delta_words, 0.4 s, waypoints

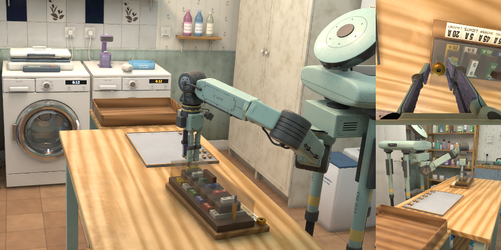R 39 583 1620, 1 100 -1, 52 -2 -85, 35. Base. Camera 708, 2 28 96, 100 -6 0

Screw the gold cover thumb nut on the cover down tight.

R up 1 ccw 52
